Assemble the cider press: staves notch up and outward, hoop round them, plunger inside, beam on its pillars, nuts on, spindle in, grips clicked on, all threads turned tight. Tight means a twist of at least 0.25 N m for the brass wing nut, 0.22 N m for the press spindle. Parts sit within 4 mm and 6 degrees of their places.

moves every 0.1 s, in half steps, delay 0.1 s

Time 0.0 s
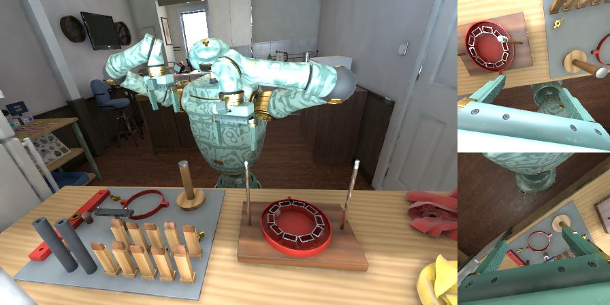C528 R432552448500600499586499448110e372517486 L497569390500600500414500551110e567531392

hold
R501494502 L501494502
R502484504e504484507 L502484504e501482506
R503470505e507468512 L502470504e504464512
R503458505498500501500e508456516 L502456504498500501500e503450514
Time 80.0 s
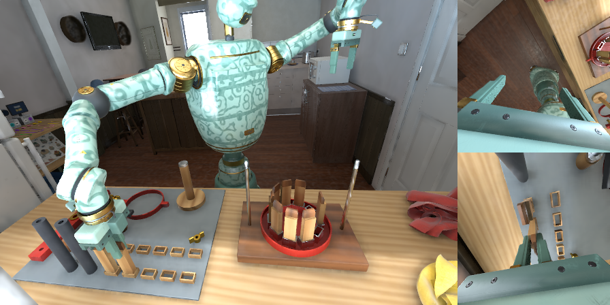C528 R418612336502600499513500599013e394529400 L603532457500600500419500441110e619488527

R527440504500494500500
R556434507500490500500
R587440510500482500500
R615450511500476500500
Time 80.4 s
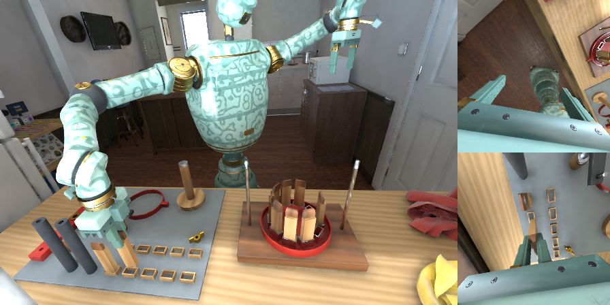C528 R424601336501600499509501600013e394526400 L603532457500600500419500441110e619488527

R626456512500474500500
R629456513500474500500
R627456514502474499500
R627454514502474499500e569512452
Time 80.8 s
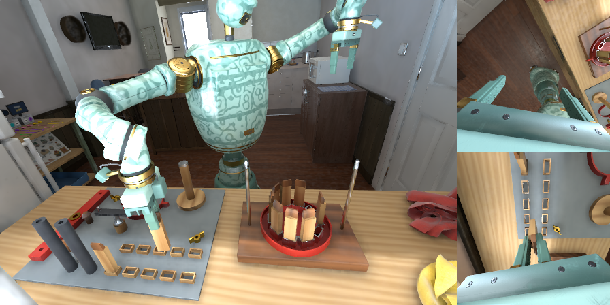C528 R453590339501600499488501599013e405532392 L603532457500600500419500441110e619488527

R626452515500474500500
R625448513500476500500
R623448514500476500500
R625446513500474500500
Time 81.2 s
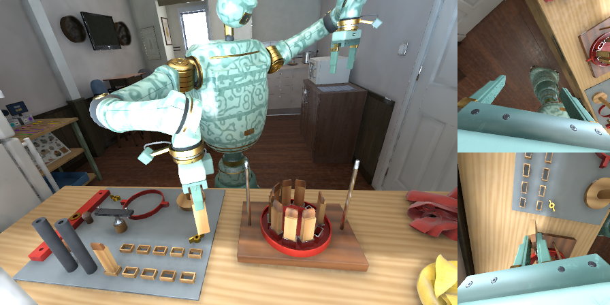C528 R477581342501600500472500596013e417532384 L603532457500600500419500441110e619488527

R623446514500474500500
R623446514500476500500
R625450513499474498500
R629458513499474498500
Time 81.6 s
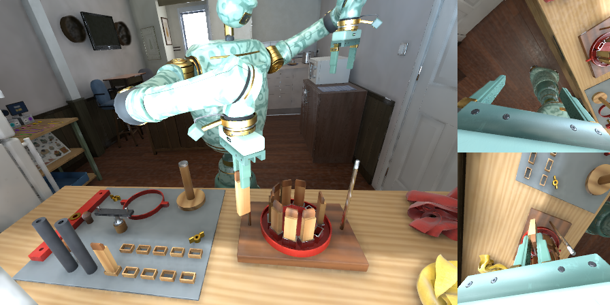C528 R506568345500600500453499588013e445526376 L603532457500600500419500441110e619488527

R632466514500474500500
R632478514500474500500
R629496513499474498500
R618522512499476498500
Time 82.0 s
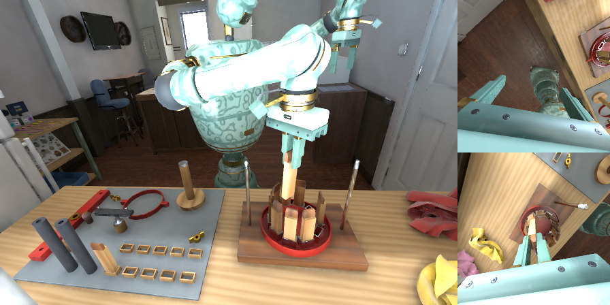C528 R534561348499600501437499577013e474520379 L603532457500600500419500441110e619488527

R582564509499482498500
R543602504499490498500
R513616500
R502608499
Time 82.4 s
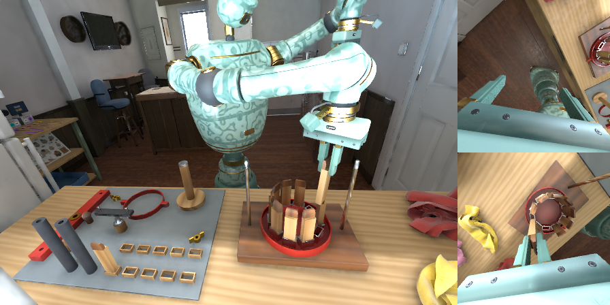C528 R550576350499600501428499570013e487528385 L603532457500600500419500441110e619488527

R497580499
R498550501
R498522501
hold
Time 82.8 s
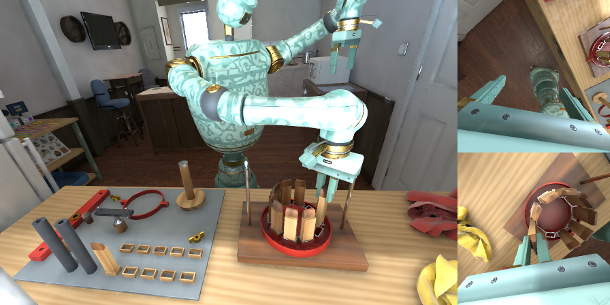C528 R550591349500600500428499570013e487534386 L603532457500600500419500441110e619488527

hold
hold
R498510501497500499500
R498520501496500497500
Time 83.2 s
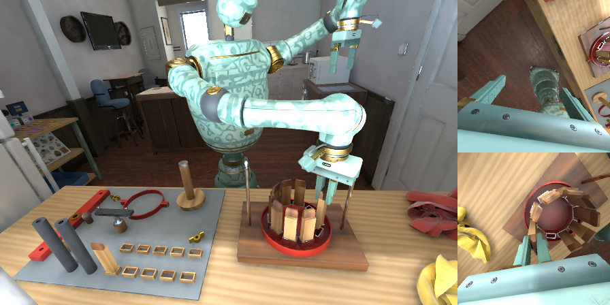C528 R550592350500600500428500570013e486535386 L603532457500600500419500441110e619488527

R498530501
R498534501499500498500
R500534500
R498534501
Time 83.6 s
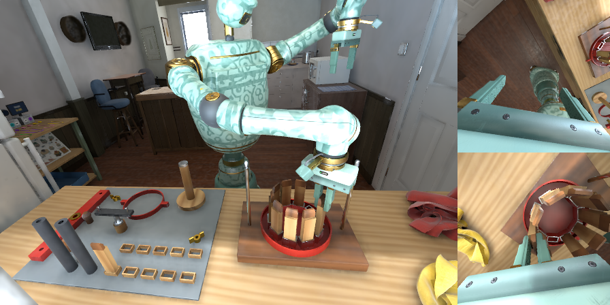C528 R550599350501600499428502570013e486540386 L603532457500600500419500441110e619488527

R498528501
R500522500
R500512500
hold
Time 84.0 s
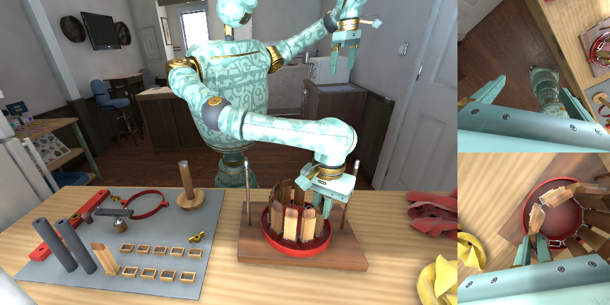C528 R550604350501600499428502570013e486542387 L603532457500600500419500441110e619488527

hold
hold
R500504500500500500517
hold
hold
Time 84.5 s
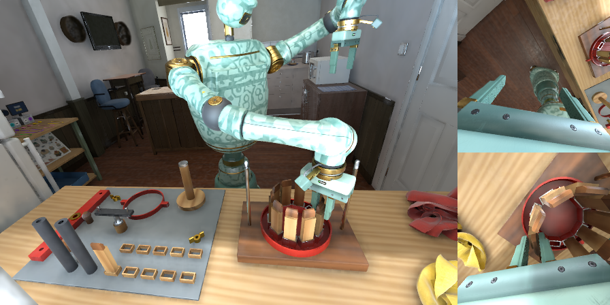C528 R549604350501600499428502570030e487542387 L603532457500600500419500441110e619488527

hold
R498486501
R498468501
R497438499
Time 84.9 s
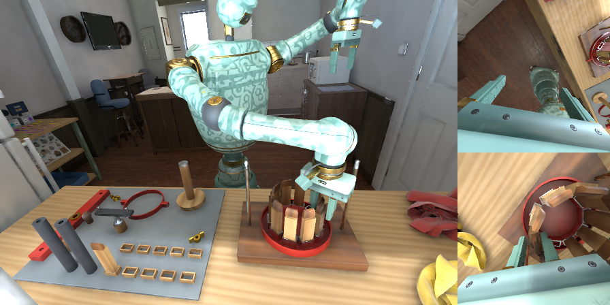C528 R550603350501600499428502570030e487542387 L603532457500600500419500441110e619488527

R496406500500498500500
R475398500500490500500
R444418498500476500500
R410454493501462502500
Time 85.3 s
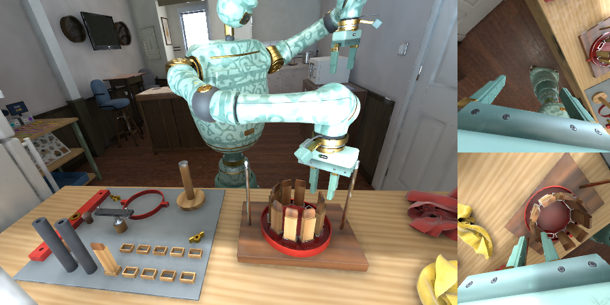C528 R544583349502600498423503563030e477531381 L604532457500600499419500441110e619488527

R383488489503452501500
R370514490503446501500
R368526491503442501500
R369532493503442501500
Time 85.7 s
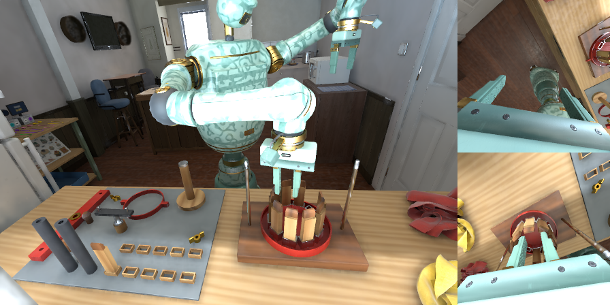C528 R519584347502600499405502530030e451531376 L603532457500600500419500441110e619488527

R369536493501444502500
R371536492501446502500
R370532490500444500500
R370528490502444499500
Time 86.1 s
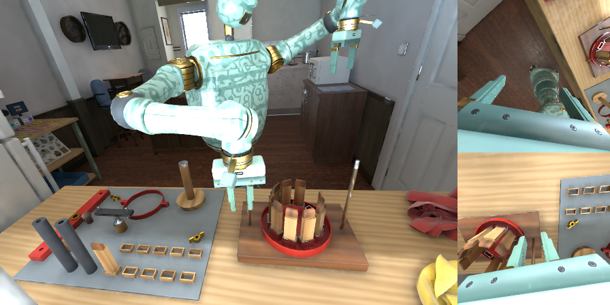C528 R495590345501600500400501495030e432532378 L603532457500600500419500441110e619488527

R370522490501444502500
R370516490501444502500
R370510490500442500500
R370508490500442500500
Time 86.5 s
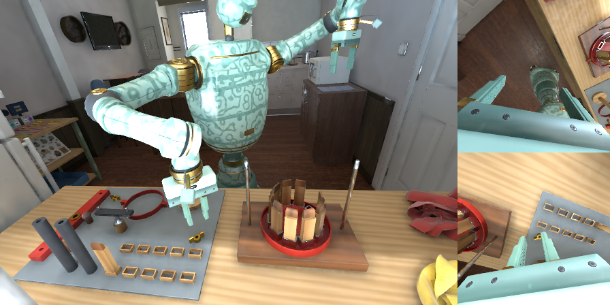C528 R463595342501600500414501450030e408529389 L603532457500600500419500441110e619488527

R370508490500442500500
R370508490500442500500
R370508490500442500500
R371510492501444502500
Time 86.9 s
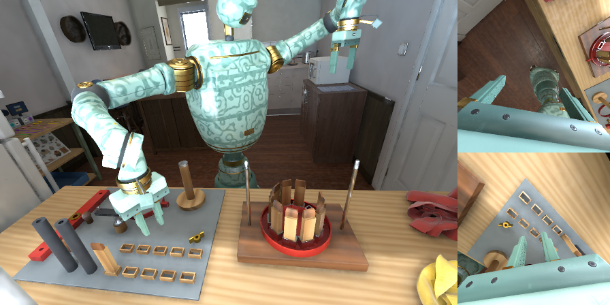C528 R435597340501600500442501418030e395525399 L603532457500600500419500441110e619488527

R374508490500444500500
R386506490500450500500
R403506493498458501500
R429504495498468501500
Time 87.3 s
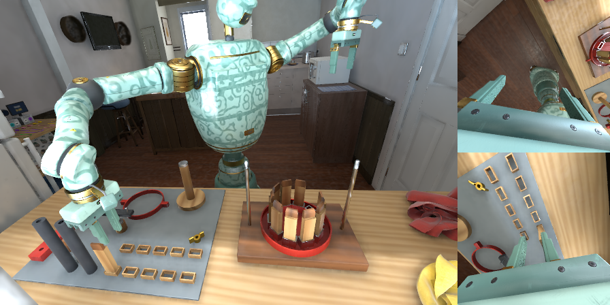C528 R413599338500600500472500404030e391523404 L603532457500600500419500441110e619488527

R457504496500478500500
R477502499500488500500
hold
hold
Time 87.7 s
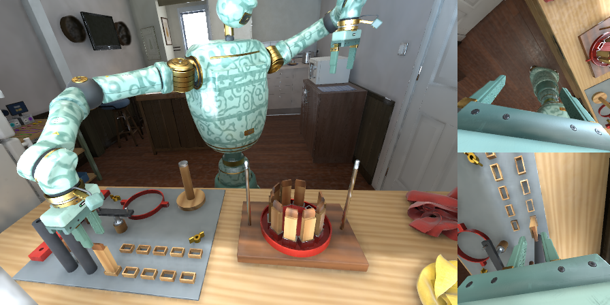C528 R405600338500600500485500401030e389522405 L603532457500600500419500441110e619488527

hold
R500500500
R500502500
R499512503501504502500
R497526504501508502500
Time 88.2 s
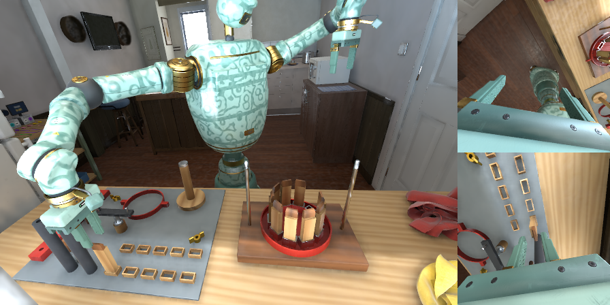C528 R405601338500600500484500401030e389523405 L603532457500600500419500441110e619488527

R497542504
R499552503
R500546500
R500530500500500500470
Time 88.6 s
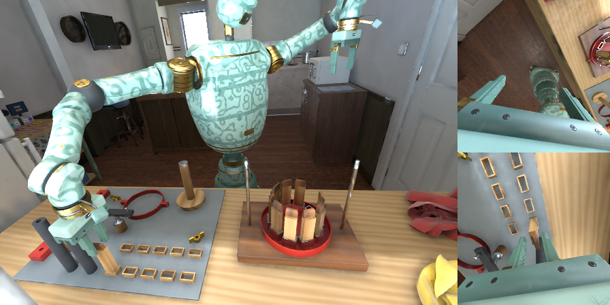C528 R404610338499600500482500402030e391525403 L603532457500600500419500441110e619488527

R500514500
hold
hold
R501496502
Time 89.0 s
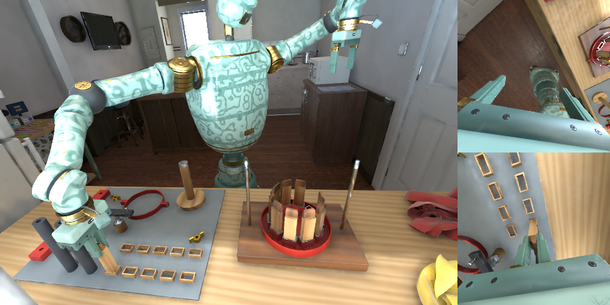C528 R404612338500600500482500402013e392526402 L603532457500600500419500441110e619488527

R501480502
R504458500500502500500
R525438500500504500500
R553432501500508500500
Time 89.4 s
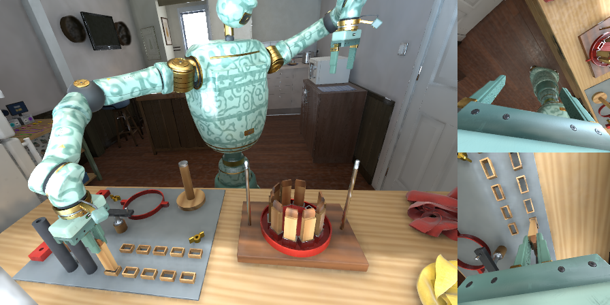C528 R407604338500600500480500402013e390524404 L603532457500600500419500441110e619488527

R586442500500514500500
R614454501500520500500
R628460502500522500500
R630462506500522500500
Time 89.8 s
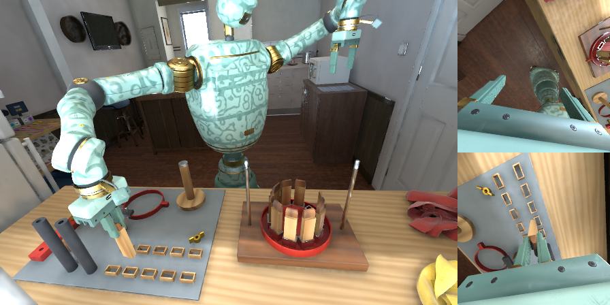C528 R428594338500600500468500405013e394524400 L603532457500600500419500441110e619488527

R629464508500520500500e545506456
R628464511500520500500
R630462515500522500500
R630464519500522500500
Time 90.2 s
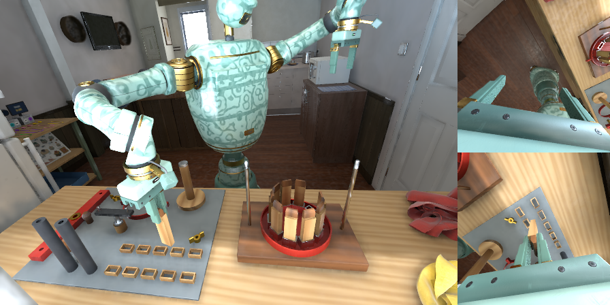C528 R456586340499600500453500412013e404526391 L603532457500600500419500441110e619488527

R627464521500522500500
R626462524499522498500
R625462526499522498500
R624462529500522500500
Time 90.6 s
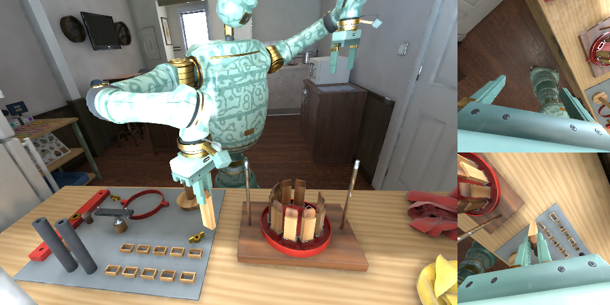C528 R480579344500600500441500419013e416526384 L603532457500600500419500441110e619488527

R623462532500522500500
R624462534500522500500
R624468538499522498500
R625476543499522498500
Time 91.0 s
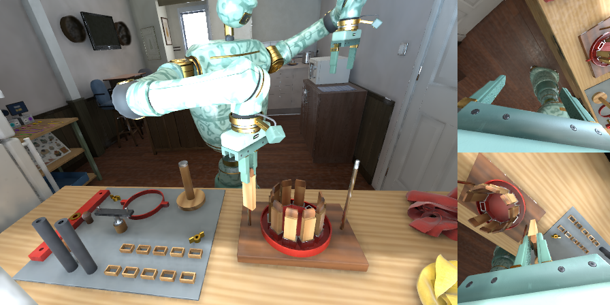C528 R510570353499600500427500432013e442524376 L603532457500600500419500441110e619488527

R624486545499522498500
R626494549500522500500
R622500551500522500500
R619506553497520499500
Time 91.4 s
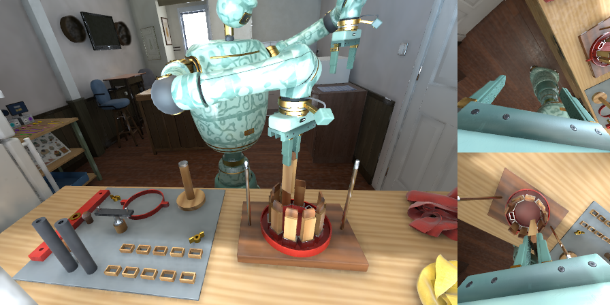C528 R534569361499600501418500443013e460524376 L603532457500600500419500441110e619488527

R599532545497516499500
R575562535499514498500
R541586517
R512594505
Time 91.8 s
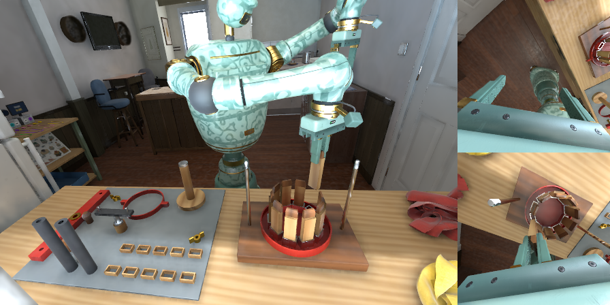C528 R554580370499600500412499453013e482530383 L603532457500600500419500441110e619488527

R497576499
R497548499
R498520501
R498506501
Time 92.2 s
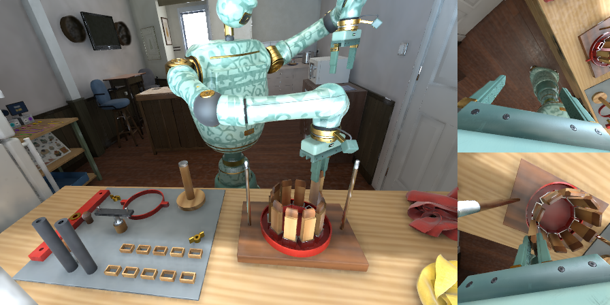C528 R554591370500600500412500453013e482536384 L603532457500600500419500441110e619488527

hold
hold
R493508499502500499500
R489518497
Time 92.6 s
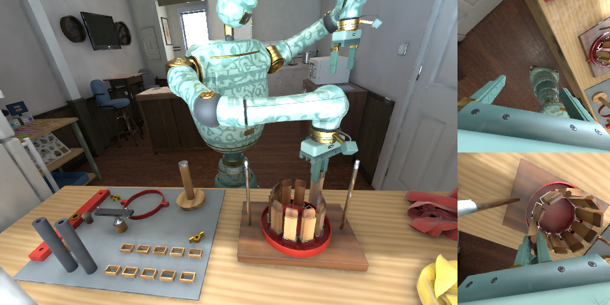C528 R554592370500600500412500453013e482537384 L603532457500600500419500441110e619488527

R489528497501502497500
R495534498
R498538501
R500536500
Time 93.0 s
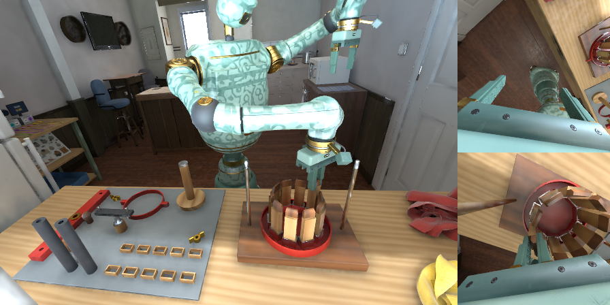C528 R552598370502600501411502454013e480541384 L603532457500600500419500441110e619488527

R498532501
R498522501
R498512501
hold
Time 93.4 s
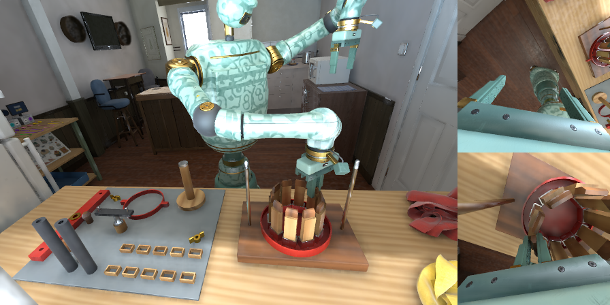C528 R552604370502600501411502454013e480544385 L603532457500600500419500441110e619488527

hold
R500500500501500502517
hold
R500500500
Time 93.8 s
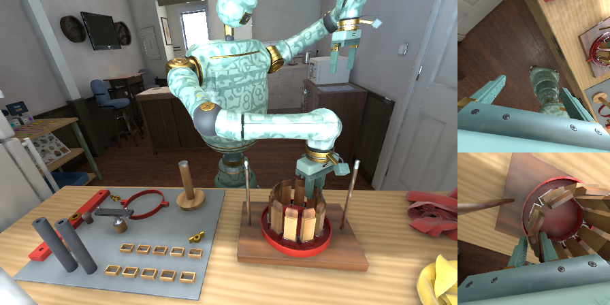C528 R552605370501600501411501454030e481544385 L603532457500600500419500441110e619488527

hold
R498488501
R498468501
R492438502500502500505e486476487
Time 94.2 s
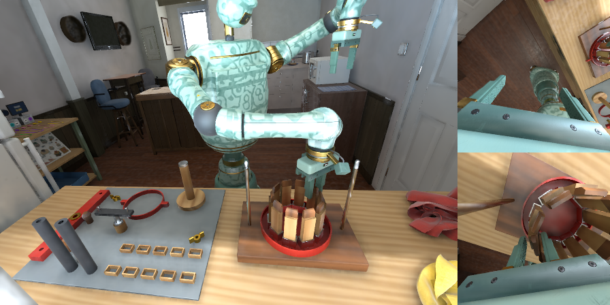C528 R552603370501600501411501454030e481544385 L603532457500600500419500441110e619488527

R478406505500506500500
R448402509500516500500
R411424516500528500500
R381454523500538500500
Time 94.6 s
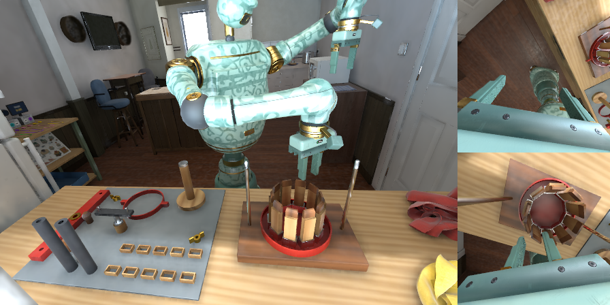C528 R542584372502600500407502464035e468536379 L604532457500600499419500441110e619488527

R368478525501542502500
R364494525501546502500
R363504523502548504500
R362514521502550504500
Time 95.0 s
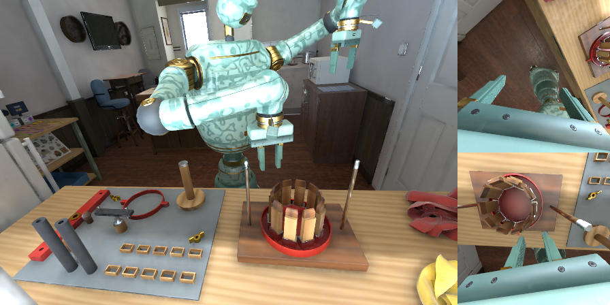C528 R518581376502600500400502492035e448537377 L603532457500600500419500441110e619488527

R363522519501554502500
R366528517501556502500
R367534514502558504500
R368540507502564504500
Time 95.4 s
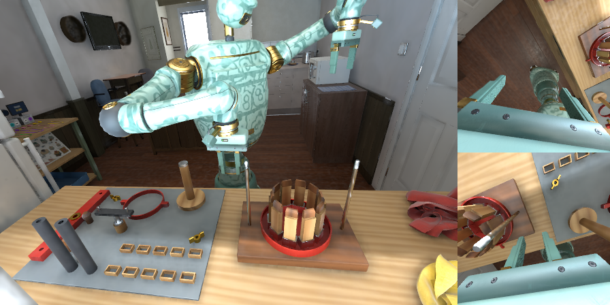C528 R489586379502600500405502531035e419538384 L603532457500600500419500441110e619488527

R369544501499568503500
R374544497499572503500
R382542490501574502500
R396540483501576502500
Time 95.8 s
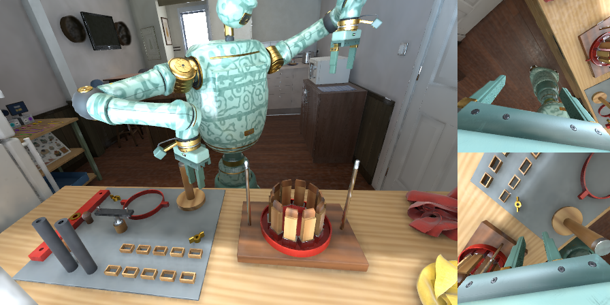C528 R462596379501600499432501574035e395529399 L603532457500600500419500441110e619488527

R412538474501578502500
R430536471501572502500
R447530472500560500500
R463522477498546501500
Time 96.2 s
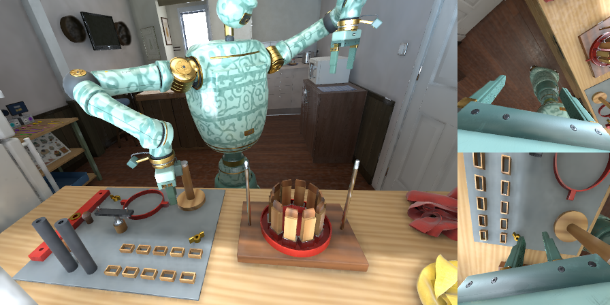C528 R443605373500600501485499599035e388517407 L603532457500600500419500441110e619488527

R476514485498530501500
R489506492500516500500
hold
R500500500
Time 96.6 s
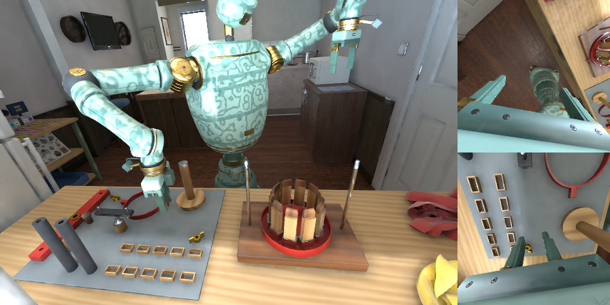C528 R440607370500600500500500600035e388517408 L603532457500600500419500441110e619488527

hold
hold
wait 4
B498502496
B492509486
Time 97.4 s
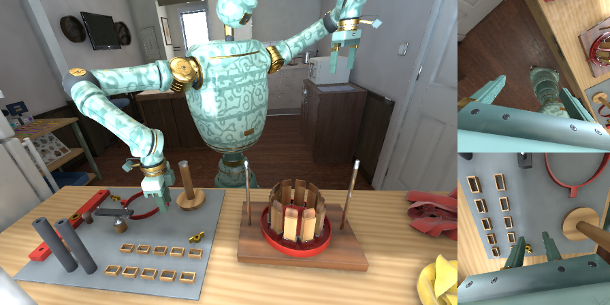C528 R440607371500600500500500600035e388517408 L603532457500600500419500441110e619488527

R501498502 B484518472
B477526460
B475529456
B476527459
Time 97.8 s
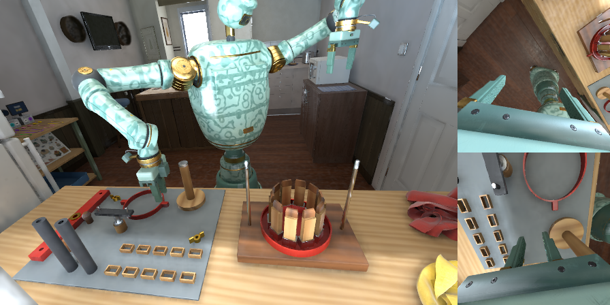C528 R430606390500600500510500599035e382517432 L601532459500600499414500450110e624488526

B482520468
B490511482
hold
hold
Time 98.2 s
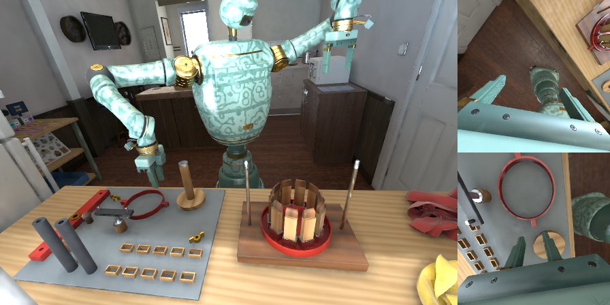C528 R425606402500600500516500599035e379517446 L600532460500600499411500455110e627488525

hold
hold
hold
hold
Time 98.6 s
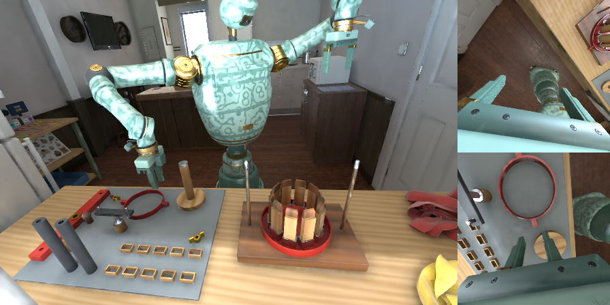C528 R425607401500600500516500599035e379517446 L600532459500600500411500455110e627488525

hold
R500520500
R499542503500502500500
R499568503
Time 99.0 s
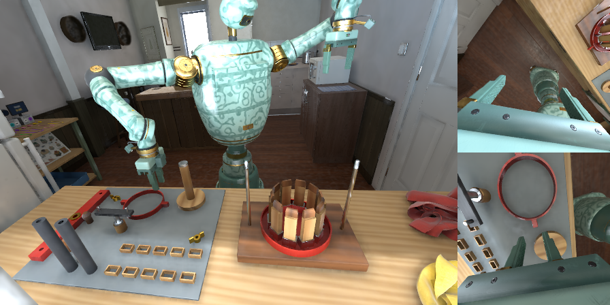C528 R425611401500600501517499599035e380519445 L600532459500600499411500455110e627488525

R501586502497502499500
R501588502497502499500
R499578503
R498558501
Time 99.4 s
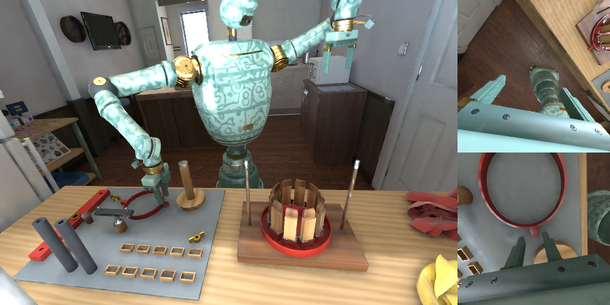C528 R425629401501600500518500598035e383529441 L600532459500600500411500455110e627488525

R500538500498500501465
R500516500
hold
hold
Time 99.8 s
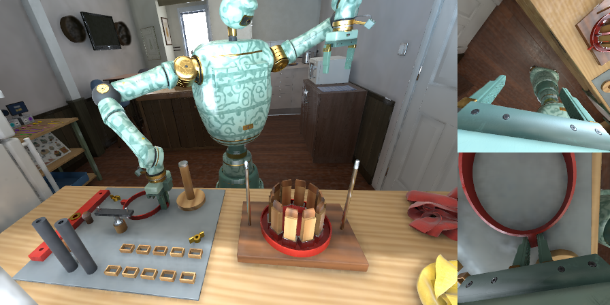C528 R425634401500600499518501598015e384532440 L600532459500600499411500455110e627488525

R500498500
R500482500
R500456500
R506416499501496502500
R517384498501492502500
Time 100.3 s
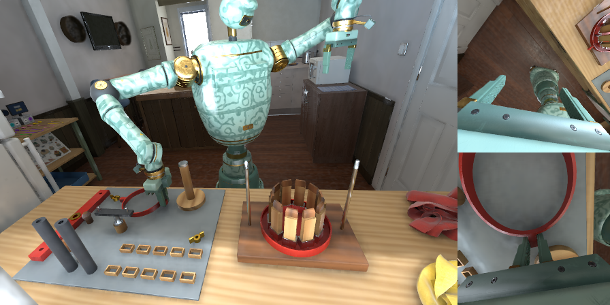C528 R425625401501600499517501599015e382527441 L600532459500600500411500455110e627488525

R537372496501486502500
R555376493501480502500
R564380489501474502500
R569384488501472502500
